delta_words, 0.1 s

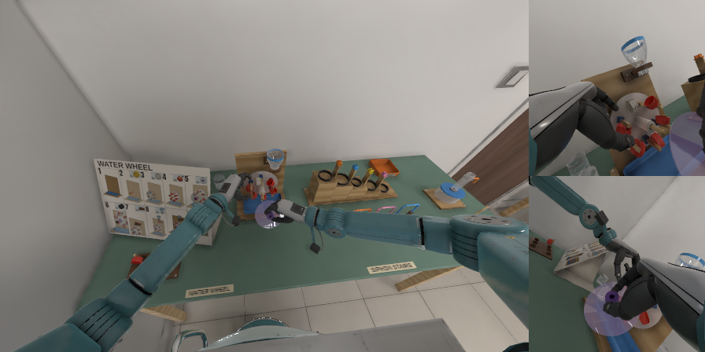R 22 553 338, -59 77 26, -67 -64 38, 11, tips 16 27 124, 16 61 126, 7 44 63. L -61 509 434, 49 71 51, -6 61 -79, 37, tips 15 -11 125, 15 -83 126, 7 -44 74. Base. Head -6 46. Camera 1446, 0 72 69, 100 0 0

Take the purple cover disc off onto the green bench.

R right 6 down 3 near 5 tipnear 9 cw 2 close 11t501516495i502482494m500500500 L right 3 down 4 away 8 tipaway 0 close 1t500500500i501500500m500500499 B500500500
